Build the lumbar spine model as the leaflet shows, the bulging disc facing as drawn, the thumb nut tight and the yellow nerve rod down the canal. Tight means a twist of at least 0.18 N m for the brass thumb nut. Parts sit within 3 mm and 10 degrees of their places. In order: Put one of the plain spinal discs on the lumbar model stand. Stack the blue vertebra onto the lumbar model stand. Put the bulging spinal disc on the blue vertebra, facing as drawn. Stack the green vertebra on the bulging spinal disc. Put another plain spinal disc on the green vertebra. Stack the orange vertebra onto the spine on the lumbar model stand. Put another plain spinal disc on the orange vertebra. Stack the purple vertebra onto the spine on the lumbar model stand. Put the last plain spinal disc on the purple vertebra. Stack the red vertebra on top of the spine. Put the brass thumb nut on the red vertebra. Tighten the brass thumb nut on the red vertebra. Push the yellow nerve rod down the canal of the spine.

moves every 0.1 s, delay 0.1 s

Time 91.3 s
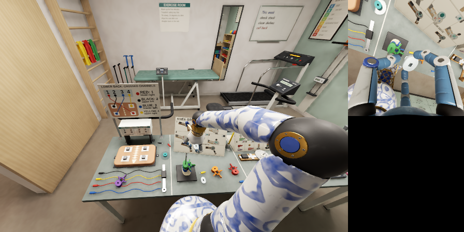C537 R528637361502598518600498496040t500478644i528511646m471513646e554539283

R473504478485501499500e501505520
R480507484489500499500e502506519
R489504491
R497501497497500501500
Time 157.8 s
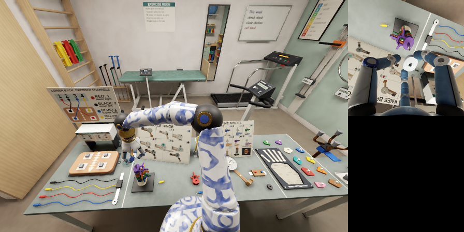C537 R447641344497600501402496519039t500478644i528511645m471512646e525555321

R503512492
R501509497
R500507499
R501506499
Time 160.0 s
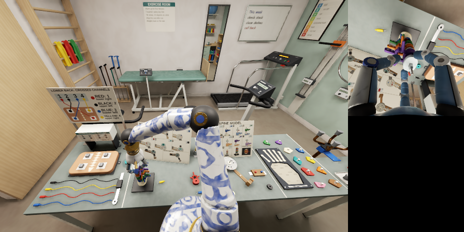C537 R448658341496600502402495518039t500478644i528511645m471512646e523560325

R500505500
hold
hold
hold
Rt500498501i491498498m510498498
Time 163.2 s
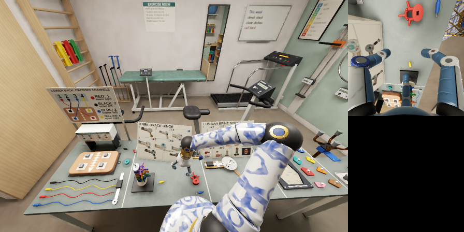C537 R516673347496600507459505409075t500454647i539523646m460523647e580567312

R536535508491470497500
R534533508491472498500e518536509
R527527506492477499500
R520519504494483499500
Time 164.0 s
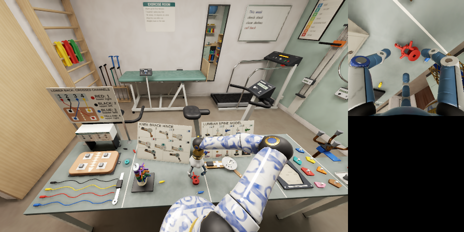C537 R536693350502599487517486402075t500454647i539523646m460523647e591587317

R500502500
R501510501500501500500
R501519502500502500500
R501521502
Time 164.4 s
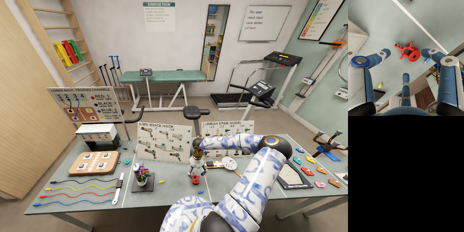C537 R537696350502599487516486402075t500454647i539523646m460523647e590590319

R500517502500501500500
R500514500e502512504
R500514500
R500514500
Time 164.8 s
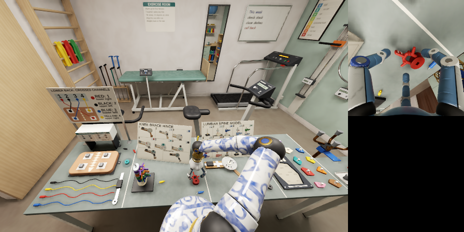C537 R537703351502599486515486402075t500454647i539523646m460523647e590593321

R500512500
R500507500
hold
R500500500
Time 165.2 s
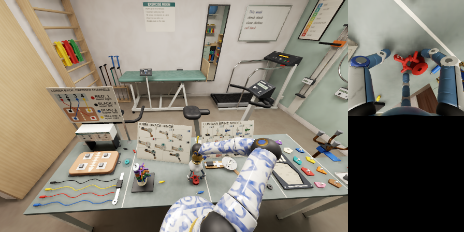C537 R537708351502599486515486402075t500454647i539523646m460523647e590597323

hold
Rt500503500i498499500m502499500
Rt500505500i496498500m504497500
Rt500505500
Rt500505500i496498500m504497500
Rt500505500i496498500m505498500
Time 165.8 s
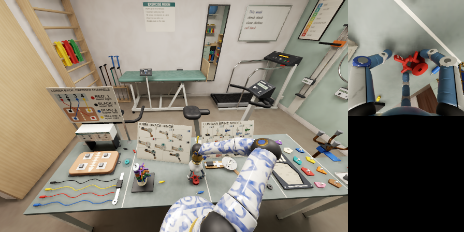C537 R537708351502599486515486402068t500458647i536521646m463521647e590597323

Rt500505500i496497500m505498500
Rt500505500i496497500m505498500
Rt500505500i496497500m504497500
Rt500503499i497498499m503498499
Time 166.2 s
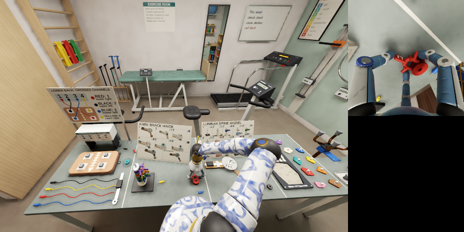C537 R537708351502599486515486402058t500464647i532519647m468519647e590597323

Rt500507498i492495498m508495498
Rt500511497i487492496m513492496
Rt500512496i487492495m513491495
Ri489492496
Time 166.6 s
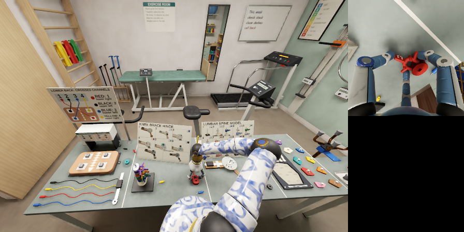C537 R537708351502599486515486402053t500464647i529518646m472518646e590597323

Ri492492497m508492497
hold
Rm507491497
hold
R500498500
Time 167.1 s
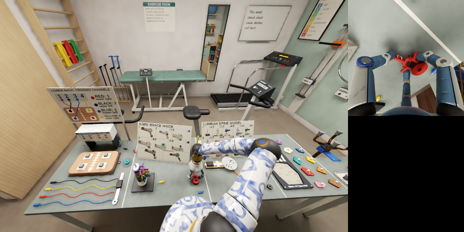C537 R537708351502599486515486402051t500464646i528518645m473517645e590597323

R500489500i493491497m507491497
R499479500
R497472499501502500500i494489497m504492498
R493468499503505500500e500478489
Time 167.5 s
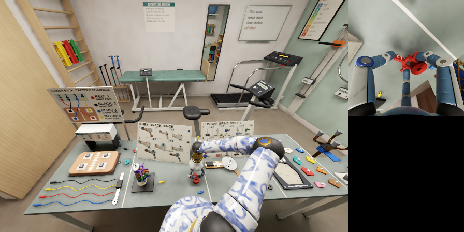C537 R537702351502599487514487402050t500464646i527518645m474516645e590594321

R485464498506511500500e497474488
R476460498508517501500e492468488
R469457497510522502500e487463487
R467456497511524503500i495490498m503492499e484461485
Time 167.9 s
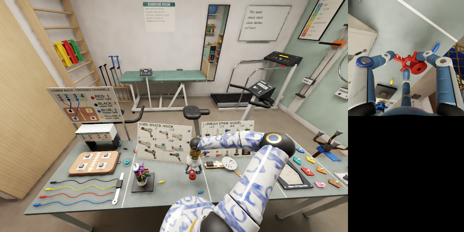C537 R527683351500600499491499400050t500464646i528517645m474516645e587578315

R465456497511524505500e482462484
R464457498510523506500e480465484
R462459498508524507500i495489497m502492498e478468486
R460461499507524508500e476472488
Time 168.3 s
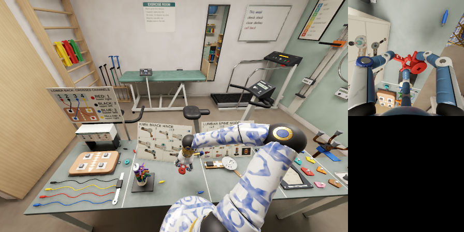C537 R512665351496599516457513411050t500464646i528516646m474515646e578562309

R458463499504523509500
R456465499502523510500
R454467500501523511500
R453469500499523511500
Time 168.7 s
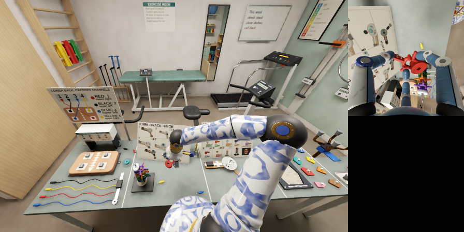C537 R493650350489596524428509431050t500463646i528516646m474515646e566553305

R451471500497522511500i496490497m501492498
R450474501495522510500e468492508
R447479501492523507500e463497516
R445484501489523505500e458504523
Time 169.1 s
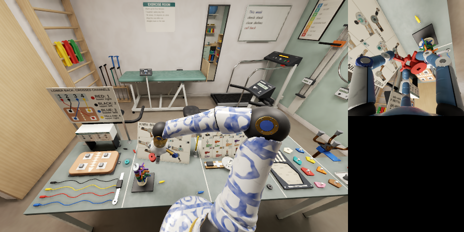C537 R475640351485596523411497454050t500463646i528516646m474515645e556549307

R445490502486522503500e455511530
R448495502485521501500e454517532
R458498501487517499500e460518527
R469499500491512499500
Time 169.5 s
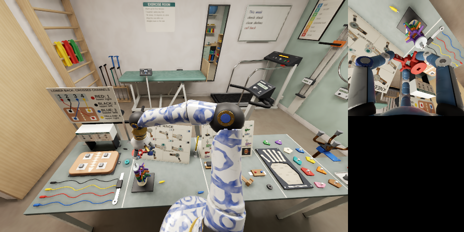C537 R451637350489599506401489489050t500463646i528516646m474515645e533555320

R484499500495506500500
hold
hold
hold
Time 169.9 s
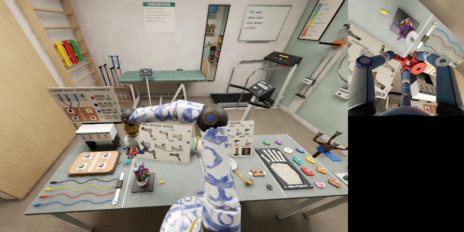C537 R447637350489599502401489495050t500463646i528516646m474515645e529557323

R506504492502500501500
R513508485503500502500
R517510480503500502500
R517511481502500502500
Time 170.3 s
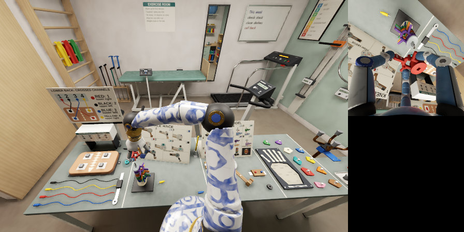C537 R451639346487599505401487494050t500463646i528516646m474515645e533553319

R512510486
R507508492500500501500
R503507496
R501506499
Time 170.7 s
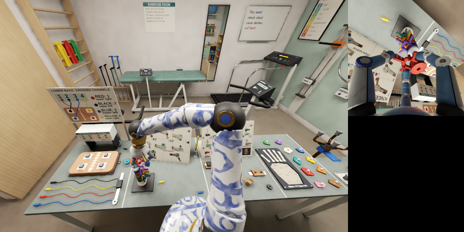C537 R454643341485599507401486494050t500463646i528516646m474515645e536551316

R500506500
R500505500i495490497m500493498
R500505500
R500504500
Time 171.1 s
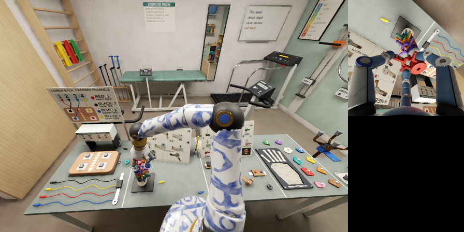C537 R454646341486599506401486494050t500463646i528516646m473515645e535552317

R500503500
hold
hold
hold
R500502500
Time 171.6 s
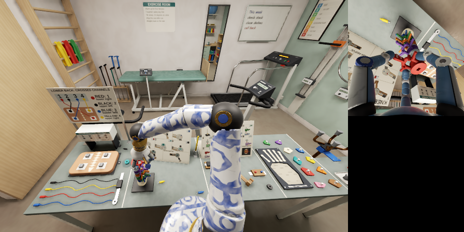C537 R454647341486599506401486494051t500463646i528516646m473515645e535552317

R500505500
R500507500
R501507500
R501507500
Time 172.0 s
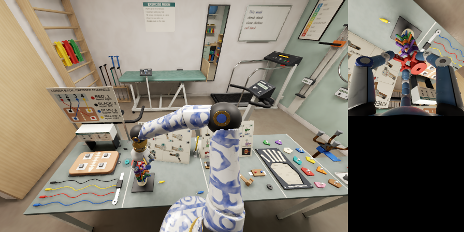C537 R454649341486599506401486494051t500463646i528516646m473515645e535553318

R500507500
R500508500t500514496m501493499
R500508500
R501507500e500504505
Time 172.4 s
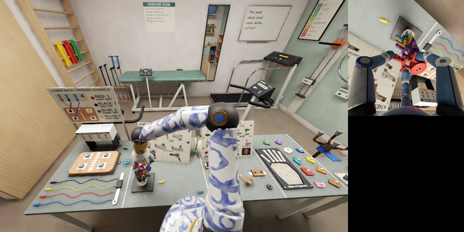C537 R454653342486599506401486494050t500463646i528516645m473515645e533553319

R501506500
hold
hold
hold
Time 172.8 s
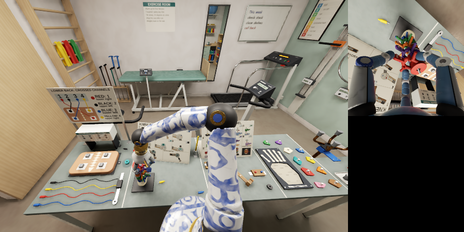C537 R454654342486599507401486494051t500463646i527517646m473515645e534554320

Rt500507499i498495499m501497500
Rt500499500i500499500m500499500
Ri501500500m499500500
Rt500498500i502500500m498501500
R500501500t500498500i502500500m497501500
Rt500497500i503501500m497501500
R500500500t500493500i510504500m489505501
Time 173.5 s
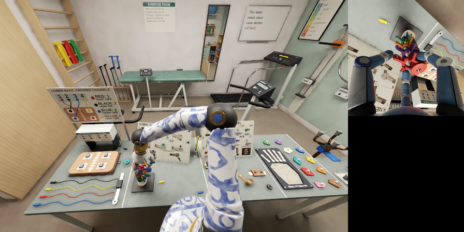C537 R454654342486599507401486494057t500460647i530518646m471517645e533555320

Rt500495500i510505501m488507501
Ri507503501m492505501
Rm498502500
hold
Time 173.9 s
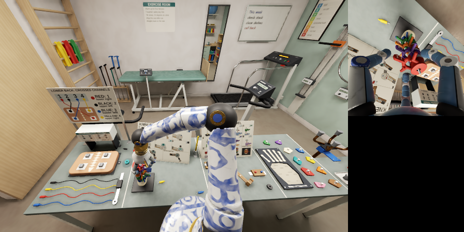C537 R454654342486599507401486494074t500455647i539522647m461522646e533554320

hold
R500488500
R501476500t500503500i497499500m502499500
R505468501501499500500t500508500i493496500m507496500
R513470502502497499500t500512500i489494500m510494500
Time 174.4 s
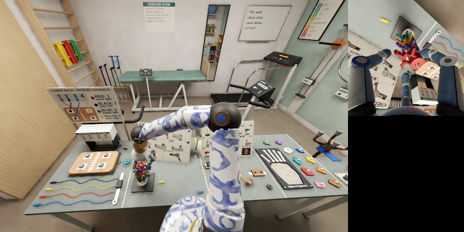C537 R455648341485599507401486494071t500457647i538522647m462522646e535553318

R529484506505494498500t500511500m510494500
R545500509508491498500t500504499i495497498m505498499e532490477
R555508511510489498500t500501500i498499500m501500500e537492475
R557510511510489497500t500501500i498499500m501500500e537494474
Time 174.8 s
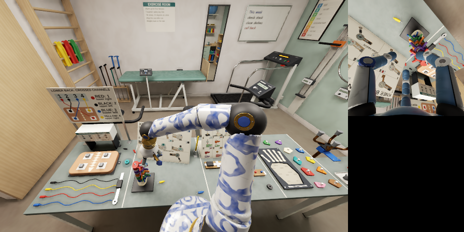C537 R472643345486598516402489481049t500467646i528516646m472517646e548547307

R557511510509489496500t500505499i495497499m505497499e534496475
R557512508508489495500t500501500i500499500m500500501e534500476
R557513505506488495500t500503499i496497499m504497499
R556515503503488494500t500499501i502501501m499500501
